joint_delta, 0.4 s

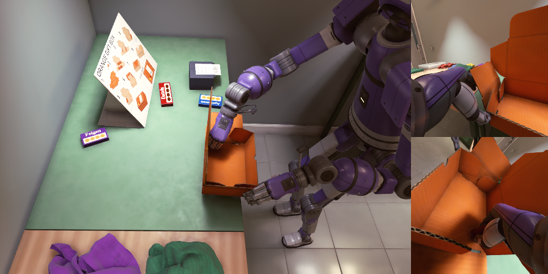R joints 55 18 -47 83 41 -57 -26, 537 -15 821, 18 -10 -98, 48 88 0, 0, tips 15 39 124, 19 52 125, 4 48 121, -11 46 119. L joints 1 15 0 124 -8 -40 58, 454 231 892, 58 -27 -77, -75 -55 -37, 71, tips 15 -7 124, 16 -96 124, 4 -89 125, -12 -87 122. Torso joints 478. Base. Camera 729 719 1773, -12 -63 -77, -99 12 6

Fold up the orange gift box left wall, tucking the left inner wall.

R526478503424577472465501t505535481i500479490m501492498r500501500 L514529498491525486487498t500501500i505507502m501499500r500497500 T499 B500500500
